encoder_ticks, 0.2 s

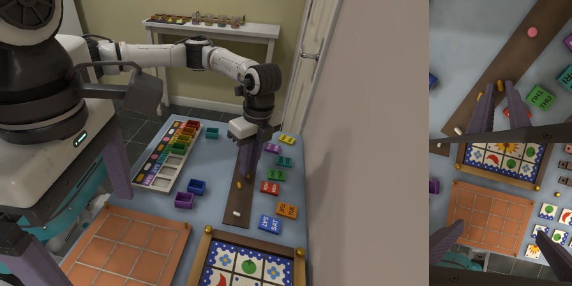R joints 123 52 -83 118 -55 108 -107, 318 -209 224, 0 0 -100, 0 -100 0, 128. L joints 87 29 -81 86 -93 98 7, 510 137 35, 0 0 -100, 76 65 0, 19. Torso joints 240. Base. Camera 474 -357 504, -9 78 -62, 99 14 3
3444,2641,1109,3396,1422,3278,835,128,3042,2378,1127,3026,993,3161,2132,19,240,0,0,2048

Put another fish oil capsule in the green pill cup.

3444,2641,1109,3395,1422,3278,835,128,3033,2379,1123,3029,985,3151,2131,19,240,0,0,2048
